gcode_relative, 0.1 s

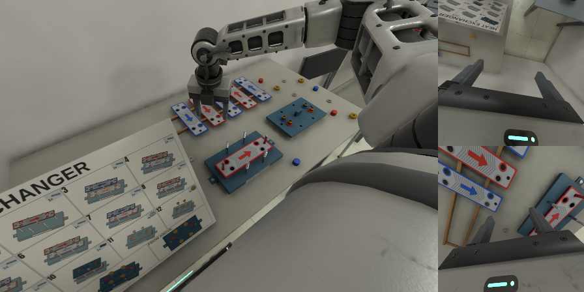R 464 -281 940, 5 -6 -100, -74 -68 0, 74. L 411 368 1352, 0 0 -100, 0 100 0, 110. Base. Head -36 52. Camera 101 -44 1329, 50 -36 -79, -59 -81 0

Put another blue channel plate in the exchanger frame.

T1 G91 G1 X26.0 Y5.6 Z-4.0 A0.5 B1.0 C8.0 S74.2
